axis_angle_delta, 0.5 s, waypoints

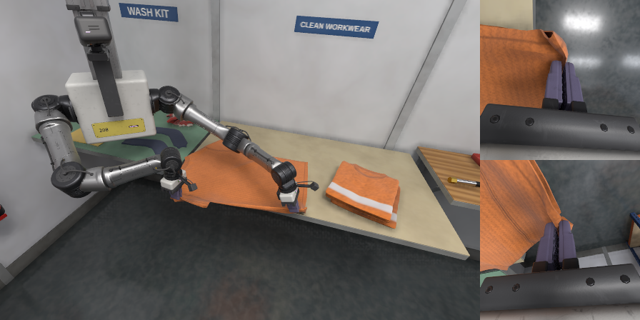R 437 170 892, 0 0 -100, 69 -73 0, 4. L 646 604 863, 28 28 -92, 71 -71 0, 2. Base. Camera 1164 105 1555, -75 35 -57, 39 92 5

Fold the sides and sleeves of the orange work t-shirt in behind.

right position: -3.6 3.0 5.5; rotation: 0.00 -0.05 1.00 2.8; gripper: 0.6
left position: -2.1 1.5 1.9; rotation: 0.60 -0.65 -0.47 8.0; gripper: 0.0
base: 0.0 0.0 0.0
